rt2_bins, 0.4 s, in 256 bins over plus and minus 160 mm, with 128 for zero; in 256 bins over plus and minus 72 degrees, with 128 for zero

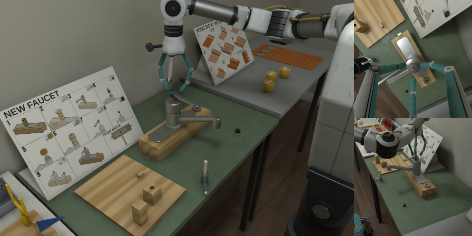R 582 -176 216, 0 1 -100, 49 -87 -1, 45, tips 0 -28 199, 25 15 199, -25 14 199. Base. Camera -18 521 718, 53 -64 -56, -77 -64 0

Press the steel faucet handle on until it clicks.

0 128 128 124 128 128 128 190 128 128 128 128 128 128 128 128 128 128 128 128
